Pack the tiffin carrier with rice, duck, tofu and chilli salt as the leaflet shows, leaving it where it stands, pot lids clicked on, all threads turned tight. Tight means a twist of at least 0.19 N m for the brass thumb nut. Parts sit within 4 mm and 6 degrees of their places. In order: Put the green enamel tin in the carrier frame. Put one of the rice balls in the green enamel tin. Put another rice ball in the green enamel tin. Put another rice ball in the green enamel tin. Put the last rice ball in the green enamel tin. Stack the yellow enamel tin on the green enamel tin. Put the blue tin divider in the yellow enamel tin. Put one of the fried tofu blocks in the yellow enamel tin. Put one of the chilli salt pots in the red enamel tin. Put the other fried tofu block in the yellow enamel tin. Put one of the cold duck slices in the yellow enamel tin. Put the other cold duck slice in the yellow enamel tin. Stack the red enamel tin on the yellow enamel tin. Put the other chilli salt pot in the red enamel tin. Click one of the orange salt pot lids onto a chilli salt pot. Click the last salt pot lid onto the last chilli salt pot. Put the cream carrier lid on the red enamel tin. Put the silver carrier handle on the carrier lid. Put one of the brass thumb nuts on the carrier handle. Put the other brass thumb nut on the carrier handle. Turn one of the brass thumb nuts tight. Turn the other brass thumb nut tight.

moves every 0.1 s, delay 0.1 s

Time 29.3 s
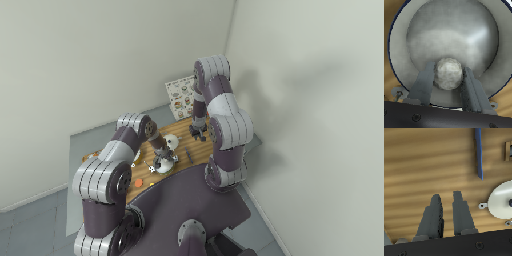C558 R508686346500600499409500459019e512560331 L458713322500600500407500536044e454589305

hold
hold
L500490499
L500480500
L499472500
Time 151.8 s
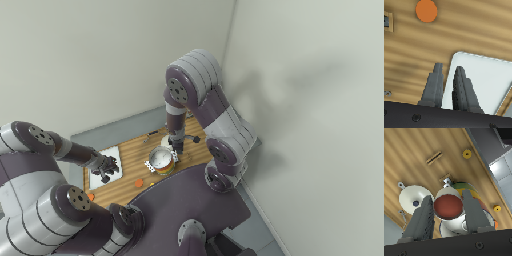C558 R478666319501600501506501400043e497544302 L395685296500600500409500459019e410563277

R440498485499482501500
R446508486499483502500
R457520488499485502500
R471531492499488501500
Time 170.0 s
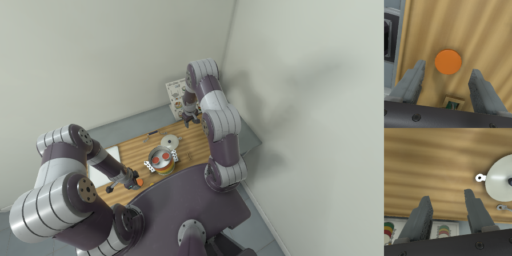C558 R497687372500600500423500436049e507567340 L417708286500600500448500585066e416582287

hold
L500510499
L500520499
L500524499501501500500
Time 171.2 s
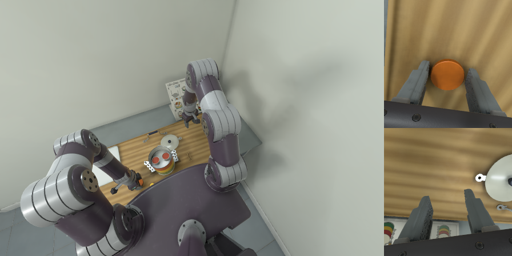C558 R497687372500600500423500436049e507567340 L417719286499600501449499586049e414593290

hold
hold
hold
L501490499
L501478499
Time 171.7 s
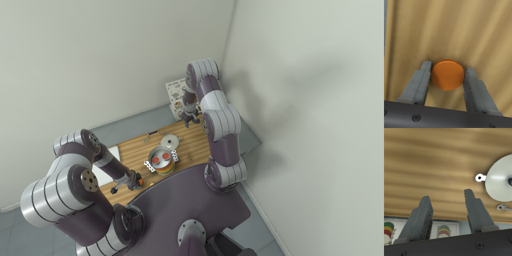C558 R497687372500600500423500436049e507567340 L417719286500600501449499586049e414591290

L501462499
L501448500499501500500
Re500500499 L503440502499502499500e514441482
L507439503499502499500
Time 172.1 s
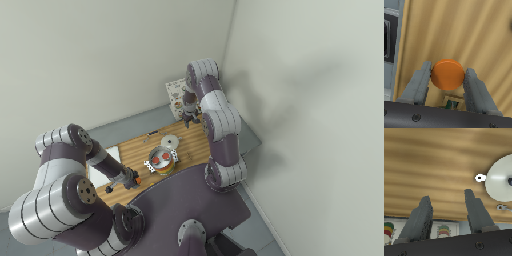C558 R497687372500600499423500436049e507568340 L417701286499600501449499586049e419571284

L512440508499502499500
L519444512499503499500
L529451519
L538461526500503499500
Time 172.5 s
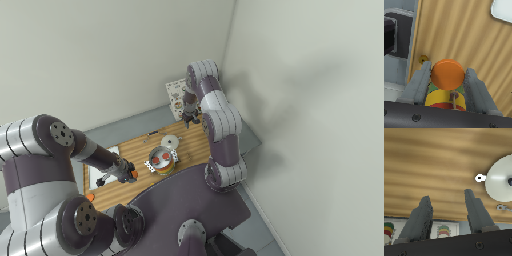C558 R497687372500600499423500436049e507568340 L423677291499600501453499588049e432551273

L546475532500503499500
L550488535500503499500
L552500535
L551509534500502498500
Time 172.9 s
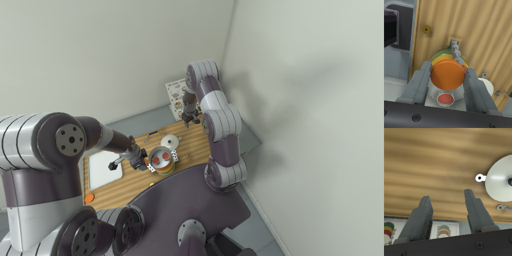C558 R497687372500600500423500436049e507568340 L442668304498600500456499590049e444549275

L544516529500503498500
L535519523
L522518514501501499500
L511514506501501499500
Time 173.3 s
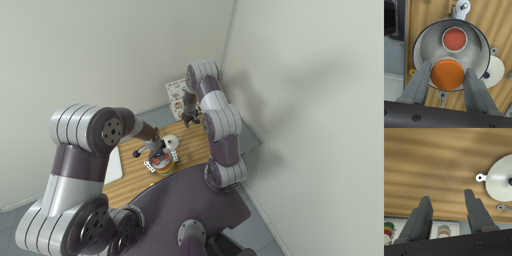C558 R496687372500600500423500436049e507568339 L459675315499600499458500591049e453557285

L504507501
L501502499
hold
hold
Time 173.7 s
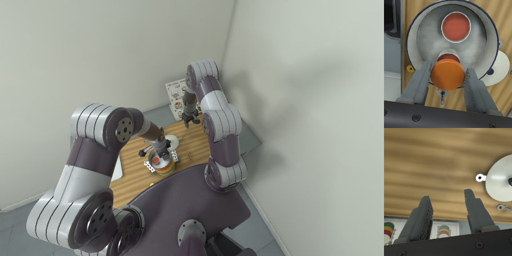C558 R497687372500600500423500436049e507568340 L461678317500600500459500591049e454559287

hold
L499501499501500500500
L498503499
L498504499
L499504499
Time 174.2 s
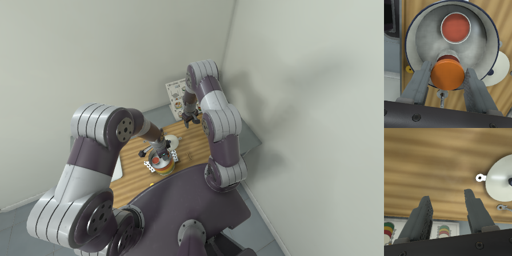C558 R497687372500600500423500436049e507568340 L460679317500600501459499591049e454559287

L500504499
L500505499
L500505498
L500504498
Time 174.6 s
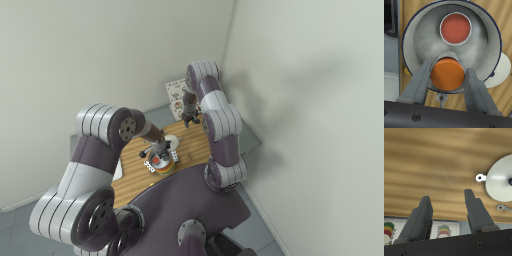C558 R497687372500600500423500436049e507568340 L460681317500600501459499591049e454561288

L500504499
L500504499
L500504499
L500505499
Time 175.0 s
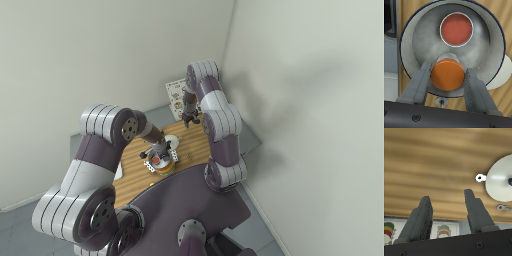C558 R497687372500600500423500436049e507568340 L461683317500600501459499591049e454563289

L499505499
L499504499
L500504499
L500504499
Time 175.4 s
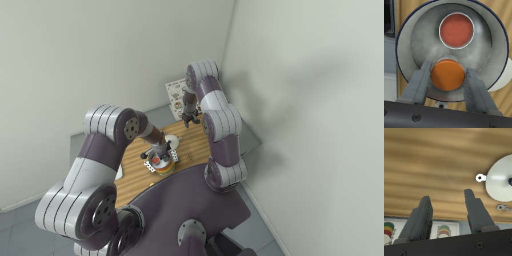C558 R497687372500600500423500436049e507568340 L460686317500600501459499591049e455564291

hold
L500499499
hold
hold
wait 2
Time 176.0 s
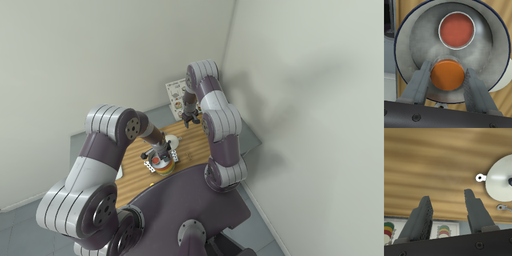C558 R497687372500600500423500436049e507568340 L461686317500600501459499591049e455565291

hold
L499502498
L499505498
L499507498
L499509498
L499509498
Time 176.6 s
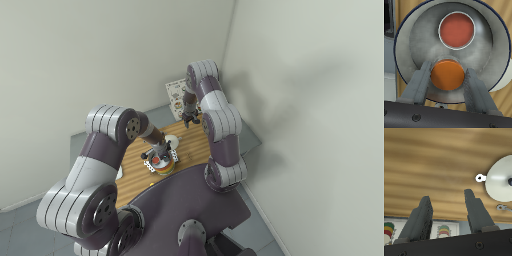C558 R496687372500600500423500436049e507568340 L460687318500600501459499591049e454565292

hold
L499504498
L499502498
L499500498
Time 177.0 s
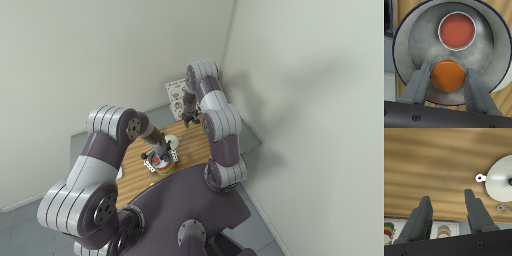C558 R496687372500600500423500436049e507568340 L460687317500600501459499591049e454565292

L499498498500500501510
L500498498500500501506
hold
hold
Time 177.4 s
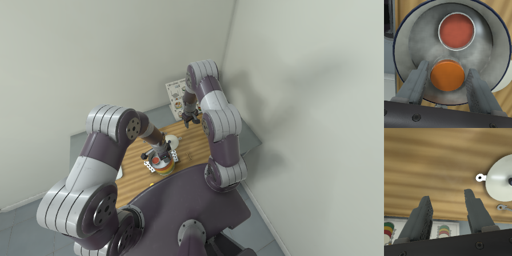C558 R497687372500600500423500436049e507568340 L461687317500600501459499591055e455565291

hold
hold
hold
L499491499
L499481498500500499500
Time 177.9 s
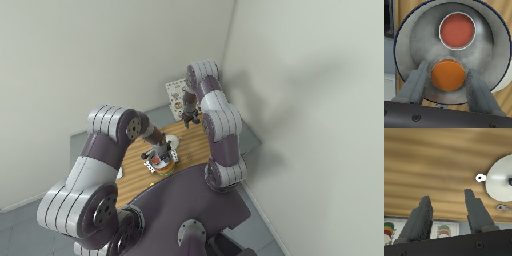C558 R497687372500600499423500436049e507568339 L460685317499600501459499591055e455564290

L497476497
L491476495
L476482488499499500500
L461489481499498500511
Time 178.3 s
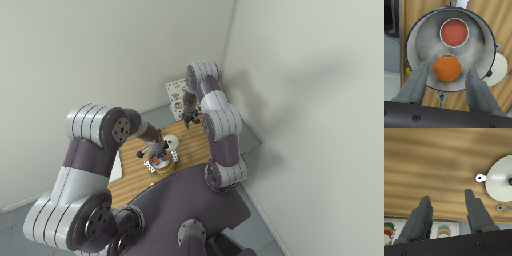C558 R496687372500600499423500436049e507568340 L455676315500600501459499591055e450557284

L451497477
L446502474500499501500
L444506473500498501500
L444509472
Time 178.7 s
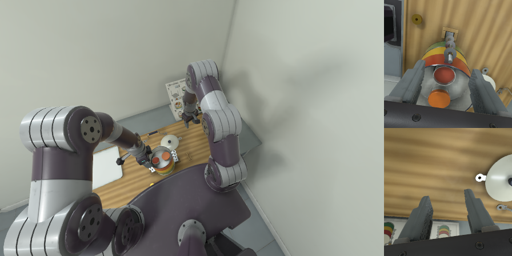C558 R497687372500600500423500436049e507568340 L434676305501600501457500590066e437554280

L444511473499498501500
L444512472
L445512473500498502500
L445513473500498502500
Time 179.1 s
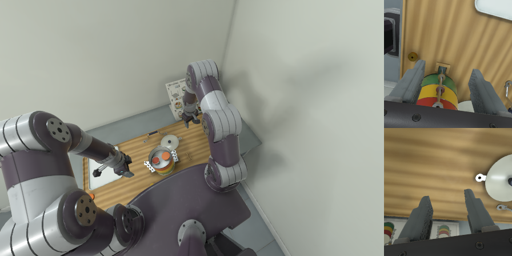C558 R497687372500600500423500436049e507568340 L410681294501600501454500589066e419558277

L445515473
L446516472499498501500
L446516473
L446517473500498502500
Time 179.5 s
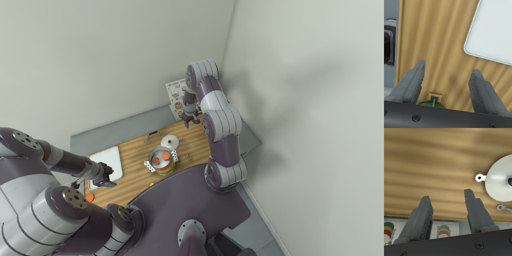C558 R497687372500600500423500436049e508568340 L387688284502600501452500588066e402564270

L447518473
L447519474499498502500
L447522474
L450524475500498502500
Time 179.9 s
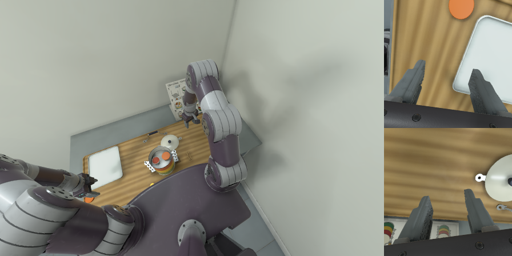C558 R497687372500600500423500436049e508568340 L365696273501600500450500587066e387575262

L458525479
L467525483499499501500
L479520489499499501500
L490514495
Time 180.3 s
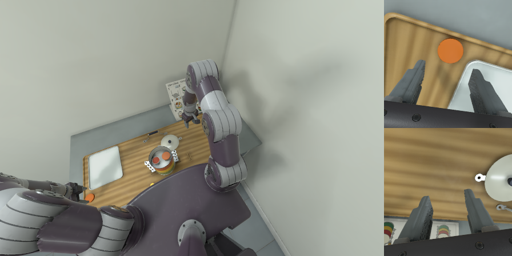C558 R497687372500600500423500436049e508568340 L351706267501600500448500586066e378587257

L497507498
hold
hold
hold
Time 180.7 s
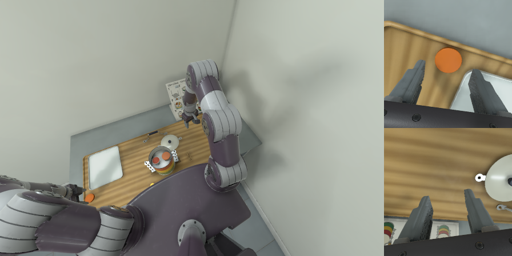C558 R497687372500600500423500436049e508568340 L349708266500600500448500586066e377589257

hold
hold
L501499500
hold
L502499500
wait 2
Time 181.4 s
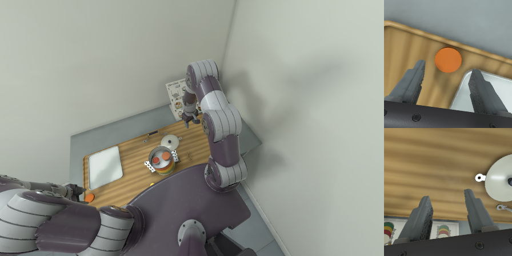C558 R497687372500600500423500436049e508568340 L349708266500600500448500586066e377589257

L501509500
L501519500
L501524500500500501500
L500522499
